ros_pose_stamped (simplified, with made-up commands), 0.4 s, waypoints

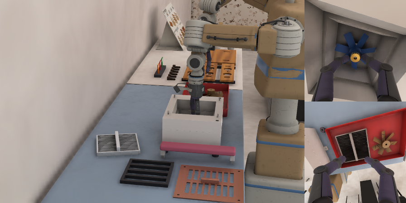R 359 -290 955, 0 0 -100, -17 -99 0, 48, tips 0 -33 146, 0 32 146. L 346 31 854, 0 0 -100, 38 -92 0, 30, tips 0 24 146, 0 -23 146. Base. Camera 47 1787 1576, 25 -91 -35, -97 -26 0
right_pose: {position: {x: 0.3593, y: -0.2897, z: 0.9546}, orientation: {x: -0.996, y: 0.085, z: 0.001, w: 0.002}}
right_gripper: {position: 0.0483}
right_thumb: {thumb_x: 0.0000, thumb_y: -0.0329, thumb_z: 0.1459}
right_index: {index_x: 0.0000, index_y: 0.0320, index_z: 0.1463}
left_pose: {position: {x: 0.3455, y: 0.0313, z: 0.8544}, orientation: {x: -0.981, y: -0.195, z: 0.001, w: 0.001}}
left_gripper: {position: 0.0299}
left_thumb: {thumb_x: 0.0000, thumb_y: 0.0236, thumb_z: 0.1459}
left_index: {index_x: 0.0000, index_y: -0.0229, index_z: 0.1463}
base: {forward: 0.0000, left: 0.0000, turn_left: 0.000}

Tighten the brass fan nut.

right_pose: {position: {x: 0.3592, y: -0.2897, z: 0.9546}, orientation: {x: -0.996, y: 0.085, z: 0.001, w: 0.001}}
right_gripper: {position: 0.0486}
right_thumb: {thumb_x: 0.0000, thumb_y: -0.0338, thumb_z: 0.1460}
right_index: {index_x: 0.0000, index_y: 0.0328, index_z: 0.1463}
left_pose: {position: {x: 0.3457, y: 0.0310, z: 0.8547}, orientation: {x: -0.798, y: -0.603, z: -0.002, w: 0.000}}
left_gripper: {position: 0.0300}
left_thumb: {thumb_x: 0.0000, thumb_y: 0.0237, thumb_z: 0.1462}
left_index: {index_x: 0.0000, index_y: -0.0226, index_z: 0.1462}
base: {forward: -0.0001, left: -0.0001, turn_left: 0.000}
